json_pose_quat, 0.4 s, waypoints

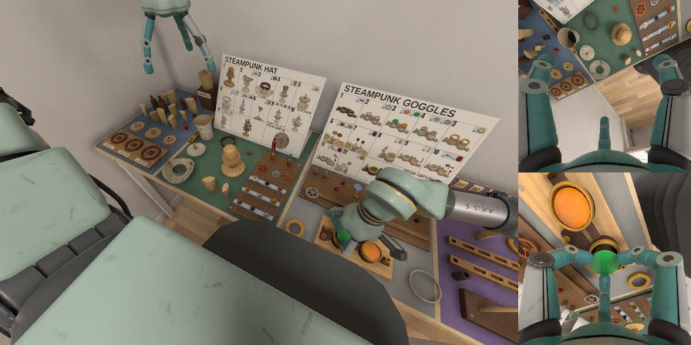R 350 -105 859, 0 0 -100, -48 88 0, 37, tips 0 -27 133, 23 13 132, -23 13 132. L 451 419 1183, 0 0 -100, 0 -100 0, 142, tips 0 82 147, 71 -41 147, -71 -41 147. Base. Head 26 53. Camera 92 34 1385, 53 27 -80, 45 -90 0
{"right": {"position": [0.350, -0.105, 0.859], "rotation": [0.001, -0.245, 0.969, -0.001], "gripper": 0.037, "thumb": [0.000, -0.027, 0.133], "index": [0.023, 0.013, 0.132], "middle": [-0.023, 0.013, 0.132]}, "left": {"position": [0.451, 0.419, 1.183], "rotation": [0.001, 1.000, 0.000, -0.001], "gripper": 0.142, "thumb": [0.000, 0.082, 0.147], "index": [0.071, -0.041, 0.147], "middle": [-0.071, -0.041, 0.147]}, "base": [0.000, 0.000, 0.000], "head": [0.462, 0.930]}

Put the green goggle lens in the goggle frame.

{"right": {"position": [0.350, -0.105, 0.844], "gripper": 0.022, "thumb": [0.000, -0.023, 0.131], "index": [0.019, 0.010, 0.129], "middle": [-0.018, 0.011, 0.129]}, "left": {"rotation": [0.001, 1.000, 0.000, 0.000]}}
